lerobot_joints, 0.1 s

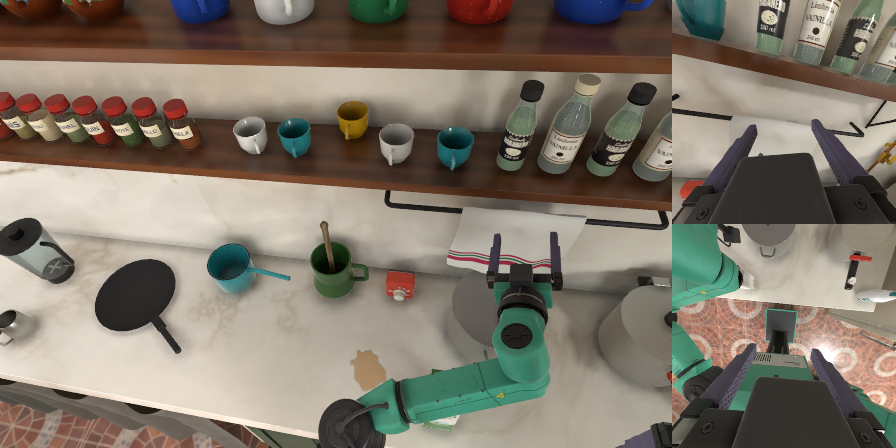R joints 159 18 -110 72 -29 115 -124, 270 -20 1508, 0 0 -100, 0 -100 0, 80. L joints 79 43 -66 117 19 -70 85, 613 90 1436, 97 -14 -19, -8 -95 32, 80. Torso joints 945. Camera 140 282 2076, 58 19 -79, 18 -98 -10
{"right_j1.pos": 159.2, "right_j2.pos": 18.2, "right_j3.pos": -109.5, "right_j4.pos": 71.6, "right_j5.pos": -28.6, "right_j6.pos": 115.3, "right_j7.pos": -123.7, "right_grip.pos": 100, "left_j1.pos": 79.0, "left_j2.pos": 42.9, "left_j3.pos": -66.1, "left_j4.pos": 117.5, "left_j5.pos": 19.3, "left_j6.pos": -70.0, "left_j7.pos": 84.8, "left_grip.pos": 100, "t1.pos": 944.8}

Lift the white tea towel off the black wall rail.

{"right_j1.pos": 159.2, "right_j2.pos": 18.2, "right_j3.pos": -109.5, "right_j4.pos": 71.7, "right_j5.pos": -28.6, "right_j6.pos": 115.3, "right_j7.pos": -123.6, "right_grip.pos": 100, "left_j1.pos": 83.3, "left_j2.pos": 37.2, "left_j3.pos": -70.9, "left_j4.pos": 111.4, "left_j5.pos": 22.8, "left_j6.pos": -76.2, "left_j7.pos": 75.9, "left_grip.pos": 100, "t1.pos": 944.8}
